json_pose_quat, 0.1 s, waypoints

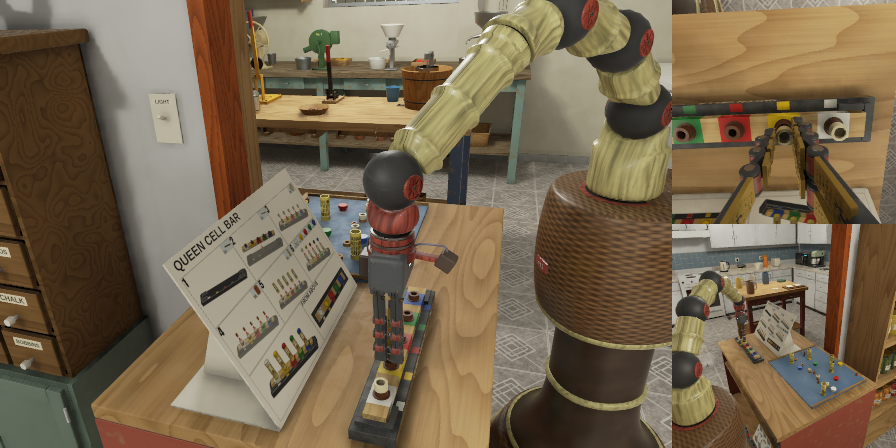R 647 438 79, 0 0 -100, 36 93 0, 19. Base. Camera 750 1093 595, -3 -91 -42, -100 5 -4
{"arm": {"position": [0.647, 0.438, 0.079], "rotation": [0.001, 0.182, 0.983, -0.002], "gripper": 0.019}, "base": [0.000, 0.000, 0.000]}

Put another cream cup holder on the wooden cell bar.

{"arm": {"position": [0.647, 0.437, 0.073], "rotation": [0.001, 0.181, 0.983, 0.000], "gripper": 0.011}}
